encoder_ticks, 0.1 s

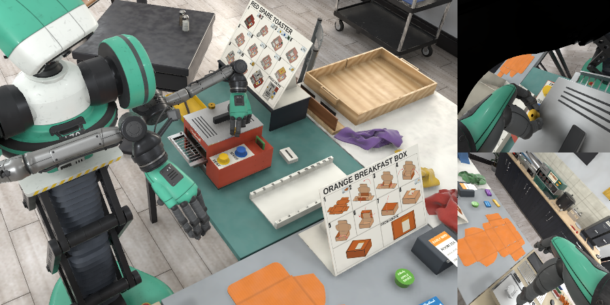R joints 107 16 -84 91 -105 79 -122, 481 86 521, 0 0 -100, 94 34 0, 96, tips 15 -12 123, 21 106 124, 4 106 125, -13 107 122, -28 104 102. L joints -24 16 90 91 64 -116 -98, 10 585 186, 0 -2 -100, -87 49 -1, 18, tips 17 -30 123, 23 -59 123, 6 -67 125, -10 -43 56, -22 -42 51. Torso joints 403. Base. Camera 1060 -255 1320, -58 45 -68, 58 81 4
3266,2225,1087,3079,854,2949,659,96,15,-12,123,21,106,124,4,106,125,-13,107,122,-28,104,102,1770,2229,3069,3081,2780,731,936,18,17,-30,123,23,-59,123,6,-67,125,-10,-43,56,-22,-42,51,403,0,0,2048

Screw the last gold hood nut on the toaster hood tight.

3266,2224,1087,3079,854,2949,659,96,15,-12,123,21,106,124,4,106,125,-13,107,122,-28,104,102,1772,2230,3068,3081,2779,733,936,22,16,-28,123,23,-62,123,7,-70,125,-10,-43,56,-21,-41,52,403,0,0,2048
